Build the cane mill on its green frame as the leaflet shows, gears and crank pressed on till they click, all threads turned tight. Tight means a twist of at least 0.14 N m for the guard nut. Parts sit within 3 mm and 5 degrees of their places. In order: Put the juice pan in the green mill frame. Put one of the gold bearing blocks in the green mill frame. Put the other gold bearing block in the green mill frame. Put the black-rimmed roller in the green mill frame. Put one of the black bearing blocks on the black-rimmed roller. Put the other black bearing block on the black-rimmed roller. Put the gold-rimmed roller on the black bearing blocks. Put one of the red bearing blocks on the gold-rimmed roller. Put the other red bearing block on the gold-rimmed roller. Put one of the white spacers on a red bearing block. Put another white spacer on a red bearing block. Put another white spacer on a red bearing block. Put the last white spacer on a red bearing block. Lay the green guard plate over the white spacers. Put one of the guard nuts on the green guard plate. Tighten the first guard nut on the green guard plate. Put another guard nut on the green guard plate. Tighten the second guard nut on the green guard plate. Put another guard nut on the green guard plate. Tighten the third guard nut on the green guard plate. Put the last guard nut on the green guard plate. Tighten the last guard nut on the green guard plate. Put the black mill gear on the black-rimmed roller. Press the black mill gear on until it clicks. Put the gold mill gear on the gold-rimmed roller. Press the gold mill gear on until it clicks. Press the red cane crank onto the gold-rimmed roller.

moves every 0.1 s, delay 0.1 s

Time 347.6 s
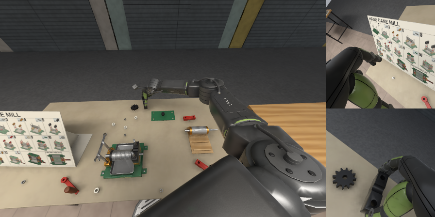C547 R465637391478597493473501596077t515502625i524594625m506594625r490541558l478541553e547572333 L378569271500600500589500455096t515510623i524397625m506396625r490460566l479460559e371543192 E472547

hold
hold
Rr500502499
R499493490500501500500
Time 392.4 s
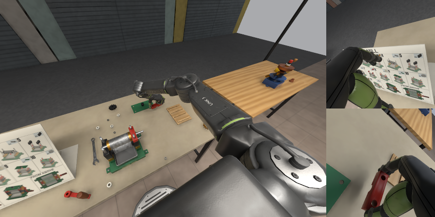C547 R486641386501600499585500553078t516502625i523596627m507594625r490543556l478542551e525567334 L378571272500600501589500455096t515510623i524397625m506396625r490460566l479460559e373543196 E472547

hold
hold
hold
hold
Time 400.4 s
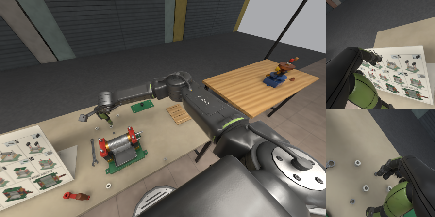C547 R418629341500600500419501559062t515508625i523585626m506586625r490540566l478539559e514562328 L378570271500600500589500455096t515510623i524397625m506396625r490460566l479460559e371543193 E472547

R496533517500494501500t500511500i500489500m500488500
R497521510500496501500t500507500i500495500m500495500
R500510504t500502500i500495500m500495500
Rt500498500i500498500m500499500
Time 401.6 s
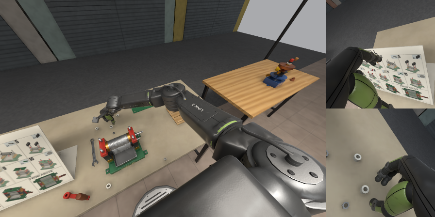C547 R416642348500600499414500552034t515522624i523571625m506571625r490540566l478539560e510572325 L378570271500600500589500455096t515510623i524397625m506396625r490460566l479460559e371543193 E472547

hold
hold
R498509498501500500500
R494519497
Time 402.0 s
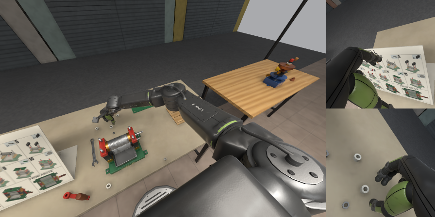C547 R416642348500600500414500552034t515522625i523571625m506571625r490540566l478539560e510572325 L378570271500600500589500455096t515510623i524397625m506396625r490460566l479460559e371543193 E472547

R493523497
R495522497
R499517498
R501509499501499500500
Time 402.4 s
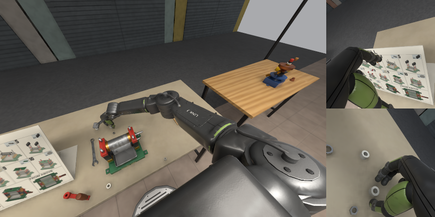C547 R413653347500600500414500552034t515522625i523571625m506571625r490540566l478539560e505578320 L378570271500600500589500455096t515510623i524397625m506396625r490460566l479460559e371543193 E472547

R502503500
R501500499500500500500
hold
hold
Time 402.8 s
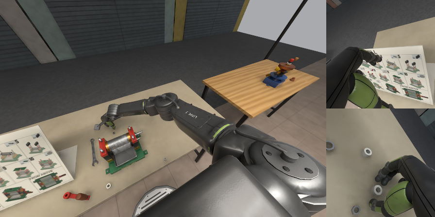C547 R413654347500600500414500551034t515522625i523571625m506571625r490540566l478539560e504579319 L378570271500600500589500455096t515510623i524397625m506396625r490460566l479460559e371543193 E472547

Rt500507500i500496500m500496500
hold
Ri500495500m500496500
Rt500506499i500495500m500496500
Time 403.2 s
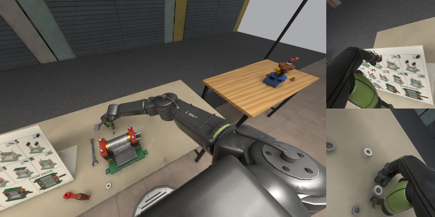C547 R413654347500600500414500551025t515527625i523568625m506568625r490540566l478539560e504579319 L378570271500600500589500455096t515510623i524397625m506396625r490460566l479460559e371543193 E472547

Ri500495500m500496500
Rt500504500i500495500m500496500
Ri500495500m500496500
Rt500503500i500495500m500496500
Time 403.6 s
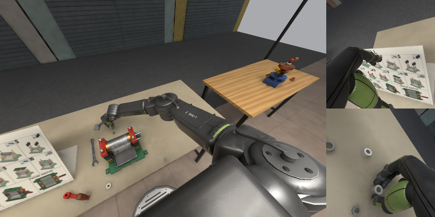C547 R413654347500600500414500551016t515532624i524562625m506563625r490540566l478539560e504579319 L378570271500600500589500455096t515510623i524397625m506396625r490460566l479460559e371543193 E472547

Rt500499500i500501500m500495500
Rt500502499i500498499m500499500
Rt501508498i499496499m500499499r500500498l501500499
Rr500500497l501500497
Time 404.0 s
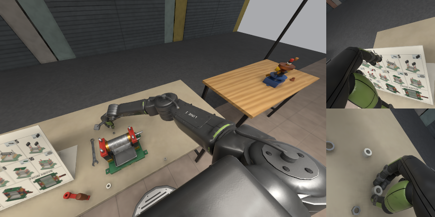C547 R413654347500600500414500551014t515531624i524560625m506561626r490540566l478539560e504579319 L378570271500600500589500455096t515510623i524397625m506396625r490460566l479460559e371543193 E472547

R502498500
R502494499m500498499r500500497l500500497
R502489499r500500497
R501485499m500497499r500500497l500500498
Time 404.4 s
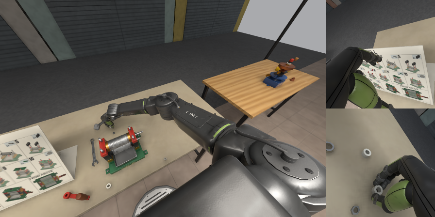C547 R413653347500600500414500551013t515533624i524560626m507562625r490540563l479539556e504579319 L378570271500600500589500455096t515510623i524397625m506396625r490460566l479460559e371543193 E472547

R501482499r500500497l500501498
R501483499i500495498r500501498
R502488500r500501498l500501498
R502493499
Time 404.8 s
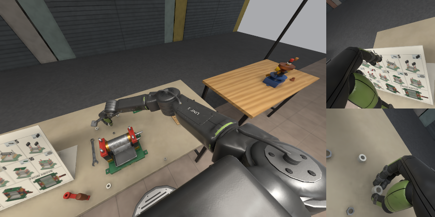C547 R413647347500600500414500551013t515533624i524560626m507561625r490541559l478540554e506575322 L378570271500600500589500455096t515510623i524397625m506396625r490460566l479460559e371543193 E472547

Rt501507498i499496499r500501498
Rl500501499
Rr500501499
R502497499t501507498
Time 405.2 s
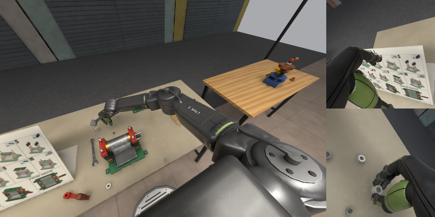C547 R413645347500600500414500551013t515533624i524560626m507561625r490542558l478541552e506574322 L378570271500600500589500455096t515510623i524397625m506396625r490460566l479460559e371543193 E472547

R507485496i499495498
R512470494t501508498m499497499r499501499l501500499e517487512
R518456492e523478516
R521449490l500500499
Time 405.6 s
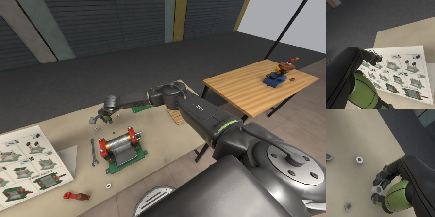C547 R416637345500600501414500551012t515533624i524560625m506561625r490543557l478542552e510571325 L378570271500600500589500455096t515510623i524397625m506396625r490460566l479460559e371543193 E472547

R522446488499500500500
R524448487
R530458484499500500500
R536470480
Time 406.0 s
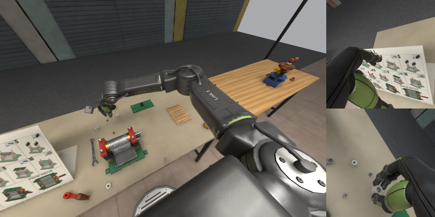C547 R426615340499600501414499551012t515533624i524560625m506561625r489543556l478542551e522557331 L378570271500600500589500455096t515510623i524397625m506396625r490460566l479460559e371543193 E472547

R545483476499500500500
R550493473
R551498473499501500500
R547499475
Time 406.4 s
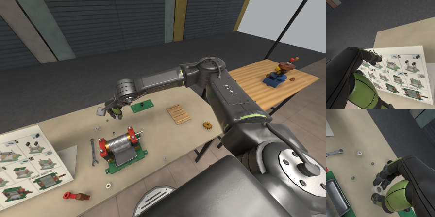C547 R445608330499600501414498552012t515533624i524560625m506561625r489543556l478542551e539552335 L378570271500600500589500455096t515510623i524397625m506396625r490460566l479460559e371543193 E472547

R535500481499500500500
R522500488
R511501494
R504500498
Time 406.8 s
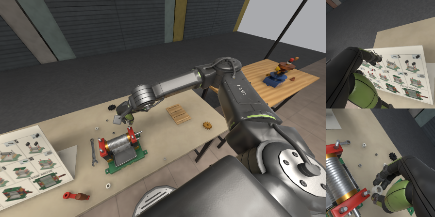C547 R457608323498600500415498552012t515533624i524560625m506561625r489543556l478542551e552552335 L377570271500600500589500455096t515510623i524397625m506396625r490460566l479460559e371543193 E472547

hold
hold
hold
R499503496
R498506494501501500500
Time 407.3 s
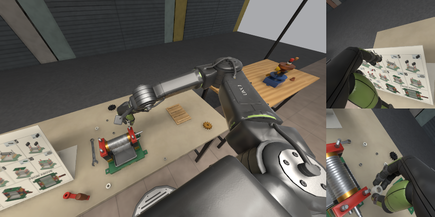C547 R458608323498600500415499552012t515533624i524560625m506561625r489543556l478542551e553552335 L377570271500600500589500455096t515510623i524397625m506396625r490460566l479460559e371543193 E472547

R498508495
R499508497
R501510498501500500500
R502511499
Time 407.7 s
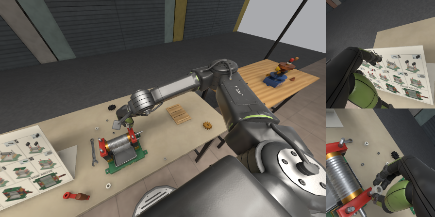C547 R457612321499600501415498553012t515533624i524560625m506561625r489543556l478542551e550554335 L377570271500600500589500455096t515510623i524397625m506396625r490460566l479460559e371543193 E472547

R502511500
R502511500
R501508500
R501505500t501506499
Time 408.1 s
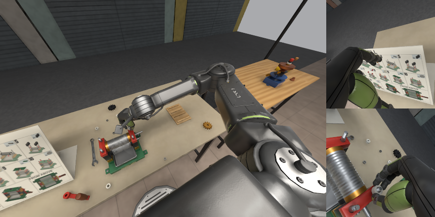C547 R457617321499600501415498553012t515533624i524560625m506561625r489543556l478542551e550557335 L377570271500600500589500455096t515510623i524397625m506396625r490460566l479460559e371543193 E472547

Rt500502500i500498500m500499500
R502500499t500499500i500501500m500501500
Rt500497500i500503500m500503500
Rt500495500i500505500m500505500
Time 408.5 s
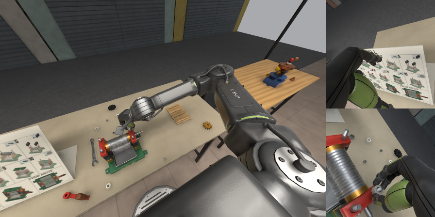C547 R457619321499600502415498553013t515533625i524561626m506562625r489543556l478542551e550558335 L377570271500600500589500455096t515510623i524397625m506396625r490460566l479460559e371543193 E472547

Rt500491500i500509500m500508500r500500502l501498502
Rt500490500i499507500m500505500r501497504l501497503
Rt501490500i499503500r500498506l500499504
Rt501492500r500499503l500500503
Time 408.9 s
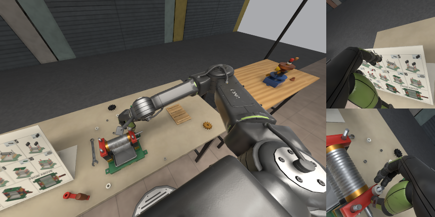C547 R457619321499600502415498553027t515527624i524569626m506569625r490542559l478540553e550558335 L377570271500600500589500455096t515510623i524397625m506396625r490460566l479460559e371543193 E472547

Rr500500502l501500502
Rr500500502l501500502
Rt500499501
Rr500500502l500500502
Rt500501501r500500502l500500502
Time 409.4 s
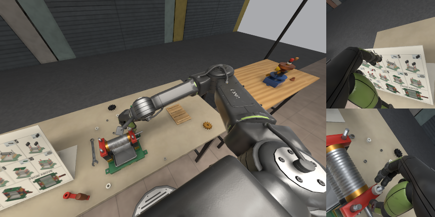C547 R457619321499600501415498553033t515521624i523569626m506569625r490541564l479539557e550558335 L377570271500600500589500455096t515510623i524397625m506396625r490460566l479460559e371543193 E472547

Rr500500502
R501499499t499502500l500500502
R500490496500498500500
R497480490500494500500t499500500i500502500m501502500
R492473477500486500500l501500500
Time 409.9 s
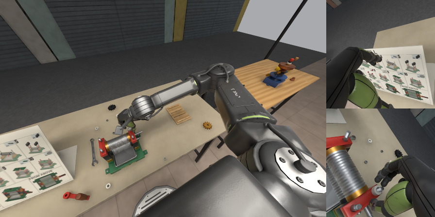C547 R456616320499600501414499551032t515523625i523569626m506569625r490541566l478539560e550557335 L377570271500600500589500455096t515510623i524397625m506396625r490460566l479460559e371543193 E472547

R487471463500478500500
R483477451500471500500m500501500e477480499
R480484445500467500500t501500500e469487498
R479492443500466500500e464495497
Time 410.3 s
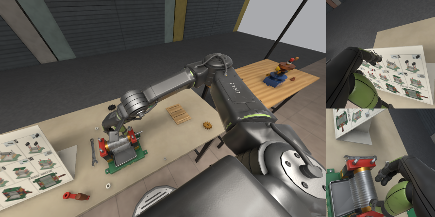C547 R450606302500600501401499517034t514522625i523571626m507571625r490541566l479539560e543549335 L377570271500600500589500455096t515510623i524397625m506396625r490460566l479460559e371543193 E472547

R479499444499466500500e459499494
R483512452499470500500
R486524460499476500500
R492541472500484500500
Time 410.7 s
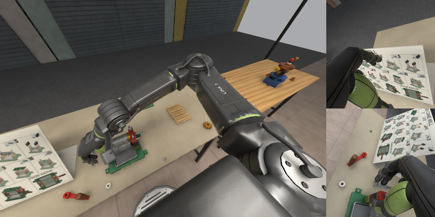C547 R441608280500600500405500469034t515522625i523571626m507572625r490541566l479539560e527549333 L378570271500600500589500455096t515510623i524397625m506396625r490460566l479460559e371543193 E472547

R496554482500490501500
R498559488499493501500
R498555491500494501500
R499542493500496501500
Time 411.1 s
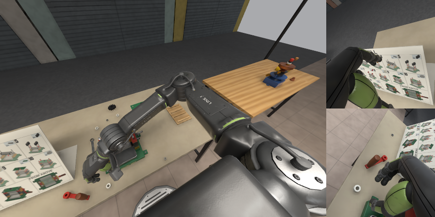C547 R438632272501600500411500454034t515522625i523571626m507572625r490541566l479539560e518563330 L378570271500600500589500455096t515510623i524397625m506396625r490460566l479460559e371543193 E472547

R500527494500498500500
R501513497500499500500
hold
hold
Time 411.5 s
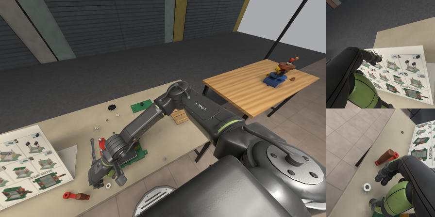C547 R438642270501600500413500451034t515522625i523571626m507572625r490541566l479539560e516572328 L378570271500600500589500455096t515510623i524397625m506396625r490460566l479460559e371543193 E472547

R501499500
R500500499
R498508495
R496517492501500501500
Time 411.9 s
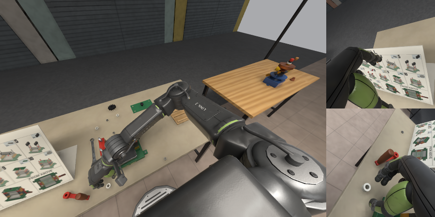C547 R437643270501600500412500452034t515522625i523571626m507572625r490541566l479539560e516572327 L378570271500600500589500455096t515510623i524397625m506396625r490460566l479460559e371543193 E472547

R496521491
R498521493
R500517495
R501510498
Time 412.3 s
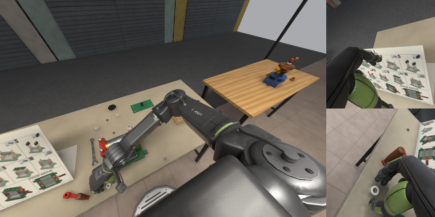C547 R436652267500600500413500452034t515522625i523571626m507572625r490541566l479539560e513579324 L378570271500600500589500455096t515510623i524397625m506396625r490460566l479460559e371543193 E472547

R501503500
R501500500
hold
Rt499500500
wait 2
R502500499t499506500i500494500m500495500
hold
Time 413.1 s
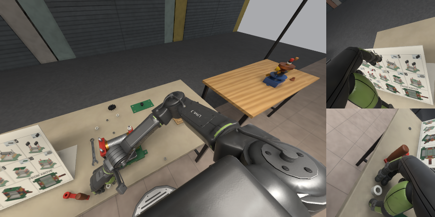C547 R435654267500600500412500452034t516522625i523571626m507572625r490541566l479539560e513581324 L378570271500600500589500455096t515510623i524397625m506396625r490460566l479460559e371543193 E472547

Rt500507500i500494500m500495500
Rt500507500i500494500m500495500
Rt500507499i500494500m500495500
Rt500507499i500494500m500495500
